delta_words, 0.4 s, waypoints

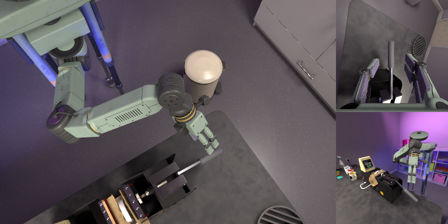R 107 825 215, 41 86 -30, 63 -51 -58, 64. Camera 1044, 0 94 35, 100 0 0

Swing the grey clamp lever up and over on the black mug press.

R right 19 down 42 near 11 tipaway 0 close 12
